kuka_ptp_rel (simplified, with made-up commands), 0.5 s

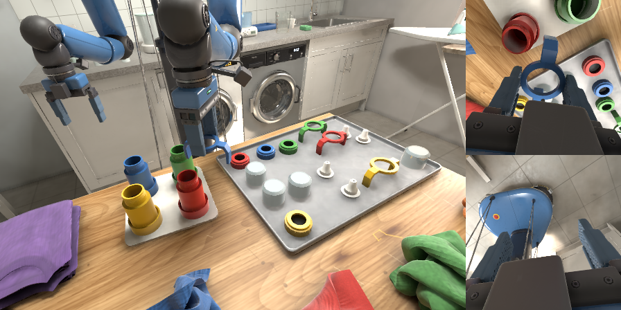R joints 9 -21 133 0 -112 -9, 289 -250 146, 0 0 -100, 0 -100 0, 94. L joints -13 17 97 -1 -113 -98, 516 118 169, 0 1 -100, -93 36 0, 59. Torso joints 772. Base. Camera 928 167 423, -81 1 -58, 7 100 -7

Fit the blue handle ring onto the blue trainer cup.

R: PTP_REL {A1 -0.06, A2 -0.10, A3 0.11, A4 -0.01, A5 0.02, A6 0.06}
L: PTP_REL {A1 -14.41, A2 1.71, A3 0.16, A4 0.34, A5 1.44, A6 1.39}
L: GRIP(49.0)
